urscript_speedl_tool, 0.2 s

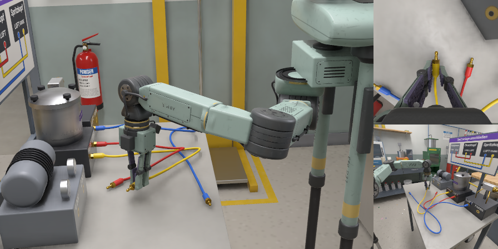R -149 599 1076, -5 100 -7, -81 0 59, 15. Base. Camera 1503, -1 38 92, 100 3 0

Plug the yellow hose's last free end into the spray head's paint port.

speedl(in_tool([0.000, 0.018, -0.178, -0.01, 0.02, 0.20]), a=5)
rq_move(255)
set_base([0.000, 0.000, 0.00])
